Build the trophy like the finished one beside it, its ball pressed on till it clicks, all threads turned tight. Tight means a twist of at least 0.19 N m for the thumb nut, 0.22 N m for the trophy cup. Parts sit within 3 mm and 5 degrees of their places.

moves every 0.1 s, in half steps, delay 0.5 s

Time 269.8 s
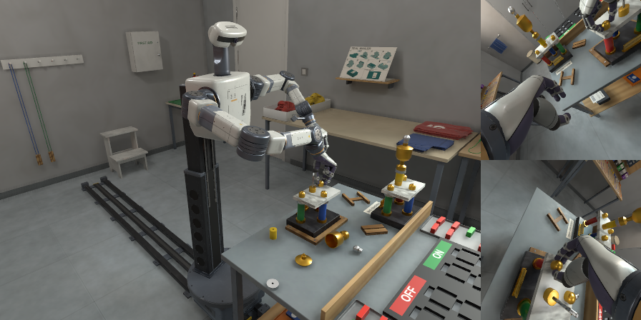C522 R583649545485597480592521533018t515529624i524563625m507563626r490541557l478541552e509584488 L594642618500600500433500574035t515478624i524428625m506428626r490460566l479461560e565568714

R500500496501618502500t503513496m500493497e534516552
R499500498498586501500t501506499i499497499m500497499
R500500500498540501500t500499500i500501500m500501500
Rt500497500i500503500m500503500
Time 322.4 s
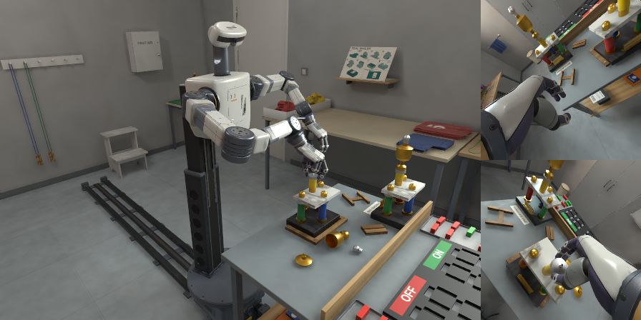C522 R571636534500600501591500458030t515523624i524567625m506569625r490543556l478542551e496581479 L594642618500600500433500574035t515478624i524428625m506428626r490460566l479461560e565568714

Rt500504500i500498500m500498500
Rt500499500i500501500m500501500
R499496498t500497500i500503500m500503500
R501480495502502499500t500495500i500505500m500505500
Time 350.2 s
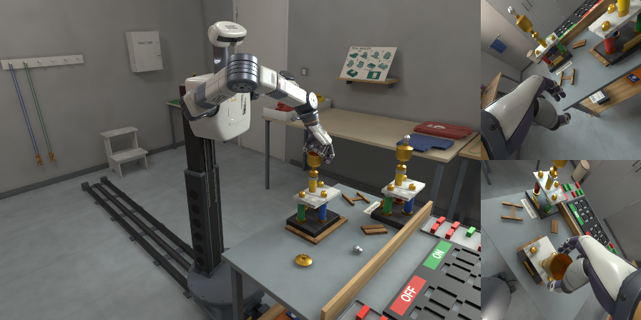C522 R572616534474596511588528462068t515505624i524588625m506588625r490540565l478539559e501529490 L594642618500600500433500574035t515478624i524428625m506428626r490460566l479461560e565568714

R496500505500390500500e519546501
R496500505500390500500
R495500503500390500500
R495500499500390500500e532526519
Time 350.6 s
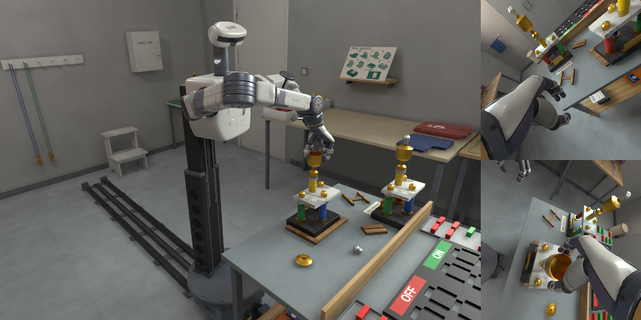C522 R572616534475596487586528543068t515505624i524588625m506588625r490540566l478539560e499542483 L594642618500600500433500574035t515478624i524428625m506428626r490460566l479461560e565568714

R495500499500390500500
R496500498500390500500e537508529
R496502498500392500500
R498500497500390500500e530492529
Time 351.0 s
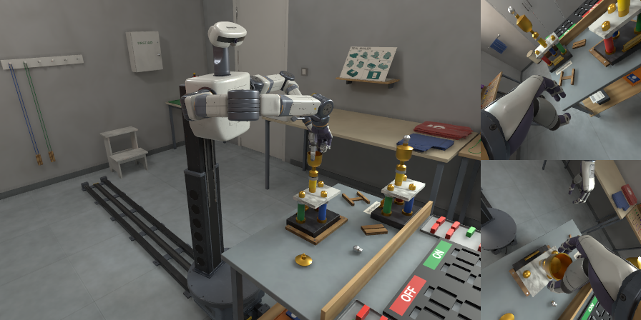C522 R571616534491596473529528591068t515505624i524588625m506588625r490540566l478539560e503552482 L594642618500600500433500574035t515478624i524428625m506428626r490460566l479461560e565569714

R498500497500392500500t500501500i499498500m500499500e528486528
R497498495500392500500t500505500i499494500m500495500
R499500494500390500500e513494515
R500500496500420500500t500505500i500494500m500495500
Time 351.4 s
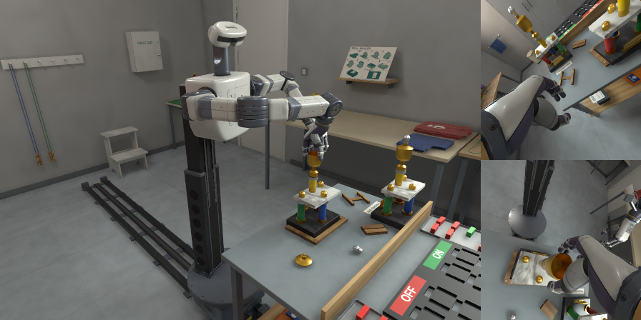C522 R571616534511596474464528589068t515505624i524588625m506588625r490540566l478539560e510557487 L594642618500600500433500574035t515478624i524428625m506428626r490460566l479461560e565568714

R502500499498462501500t500504500i500495500m500495500
R501502502500522500500t500504500i501500500m500495500
R502502503500578500500t499501500i500499500m500499500e493502492
R503500505500610500500t500505500i500497500m500498500r500500499l501500499
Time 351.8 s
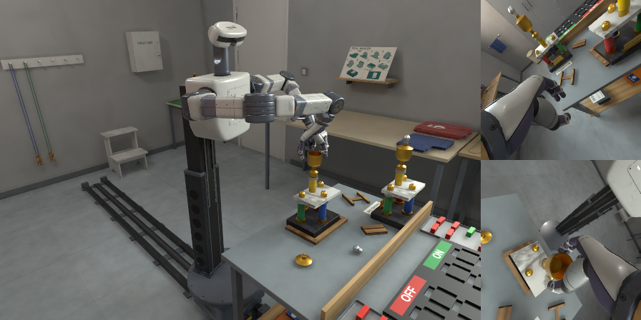C522 R571616534527596493407528526066t515506624i524586625m506587625r490540566l478539560e515555492 L594642618500600500433500574035t515478624i524428625m506428626r490460566l479461560e565569714

R503500505500618500500t501510499i499494500m500496499r500500497l501500497e478502478
R505500504500620500500t501511499i499493500m500494499
R505500504500622500500t501512499i499492500m500493499r500500497e464492470
R506500503499620498500r500500497l501500498
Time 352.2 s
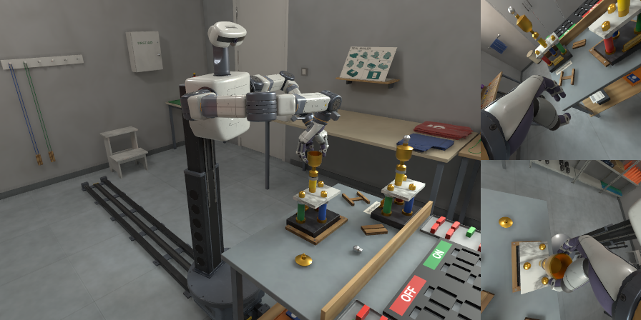C522 R571616534527596501404527499057t515510624i524582625m506582625r490540566l478539560e516555494 L594642618500600500433500574035t515478624i524428625m506428626r490460566l479461560e565568714

R507500500499622498500i499492499l501500498e457480469
R506500499500620500500t501511499r500500497l500500498
R506500499500620500500r500500497l500500498e461462481
R505500497499616498500
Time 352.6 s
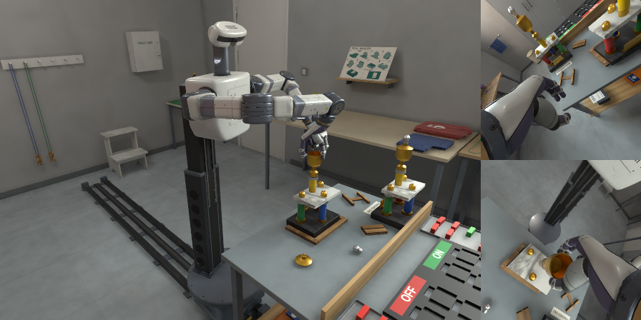C522 R571616534518596480435527571055t515512624i524582625m506582625r490540564l479539557e512555489 L594642618500600500433500574035t515478624i524428625m506428626r490460566l479461560e565568714

R505498497499612498500r500501497l500501498e475436500
R504498495500606500500e486426515
R504500495500604500500
R504500495500606500500r499501499l500501499
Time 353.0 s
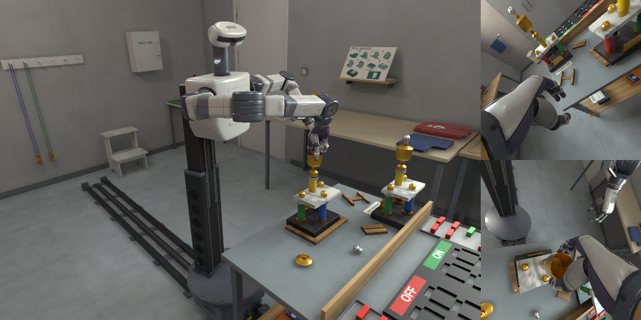C522 R571616534499596472502528596054t516512624i524581625m506582625r490540561l479539555e504552484 L594642618500600500433500574035t515478624i524428625m506428626r490460566l479461560e565568714

R501498495500606500500e510438538
R501498495500608500500
R500500496499610503500r500501499l500501499e524450551
R499498494501616502500
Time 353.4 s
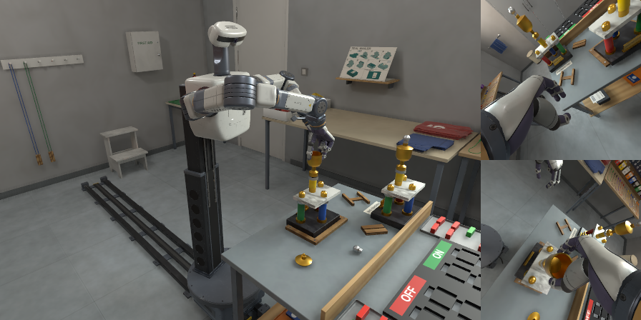C522 R572616534478596484578527556054t516512624i524581625m506582625r490541557l479540553e499540483 L594642618500600500432500574035t515478624i524428625m506428626r490460566l479461560e565568714

R497498495500620500500
R495498496500620500500t501511499i498494500m500495499r500501500e535504529
R496498498500588500500t500505500i499497500m500498500
R499498498501540502500t500499500i500501500m500501500r500499500
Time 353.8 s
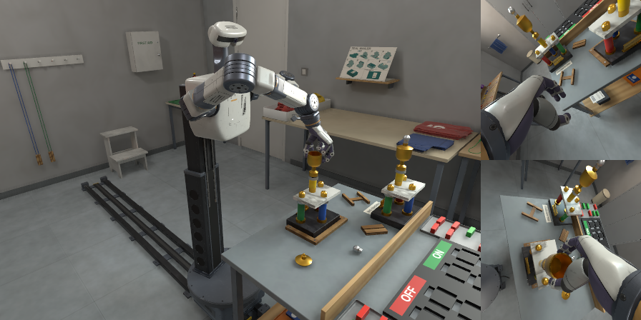C522 R572616534473596504595527486054t516512624i524581625m506581625r490542557l478541552e500527490 L594642618500600500433500574035t515478624i524428625m506428626r490460566l479461560e565568714

R500498500501510502500t500497500i501503500m500503500r500499500e504508500
Rt500496500i500505500m500505500
Rt500494500i500507500m500507500r500499502l501498502
Rt500496500i499505500m500505500r500499506l500499502
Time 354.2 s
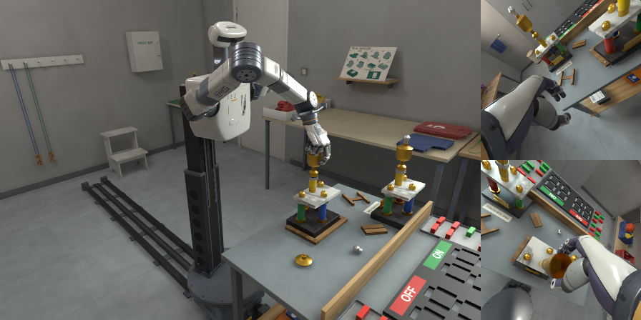C522 R571616533483596521560527425054t516511624i524581625m506581625r490542556l478542551e506522499 L594642618500600500433500574035t515478624i524428625m506428626r490460566l479461560e565568714

Rt500498500m500502500r500499505l501498506
hold
R500500500500498500500r500500502l500499503
R502502499500468500500r500500502l500500502
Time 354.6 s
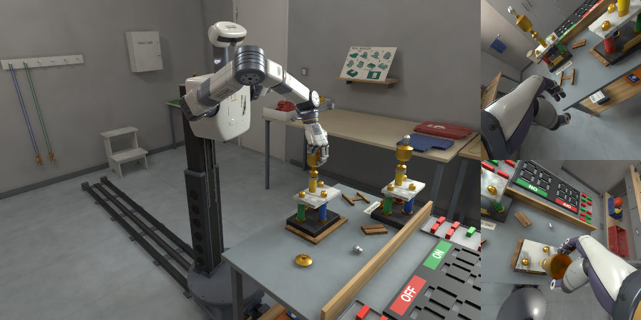C522 R571616533490596525536527411060t515509624i524584625m506584626r490542556l478542551e508524500 L594642618500600500433500574035t515478624i524428625m506428626r490460566l479461560e565568714

R503502501500426500500r500500502l500500502
R504502502500398500500r500500502e471518461
R502502503500390500500r500500502
R502500503500390500500r500500502l501500501e473528460
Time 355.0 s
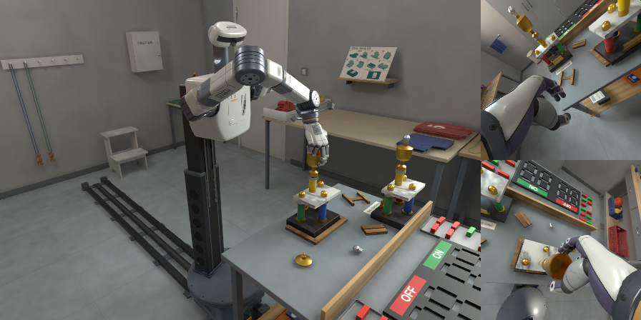C522 R572616533490596526536528411069t515505624i524589625m506588626r490541561l479540556e508524500 L594642618500600500433500574035t515478624i524428625m506428626r490460566l479461560e565568714

R501500506500392500500
R501500506500392500500
R499502505500394500500e487568461
R498500504500396500500
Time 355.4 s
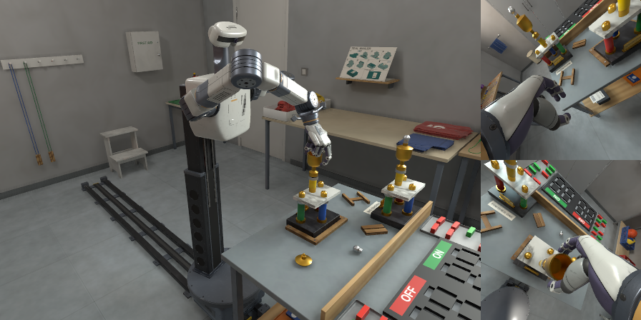C522 R572616534479596518572528436069t515505624i524589625m506588626r490541564l478539558e504526494 L594642618500600500433500574035t515478624i524428625m506428626r490460566l479461560e565568714

R497500502500396500500
R498500504500394500500
R496502505500392500500
R497500502500390500500e526540508
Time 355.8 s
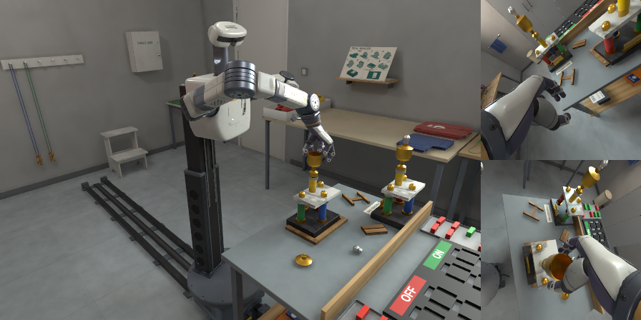C522 R572616534472596498596528507069t515505624i524589625m506588626r490541565l479539559e499534486 L594642618500600500433500574035t515478624i524428625m506428626r490460566l479461560e565568714

R496500500500390500500
R496500500500388500500e535524521
R496502500500390500500
R495500499500390500500e536512528
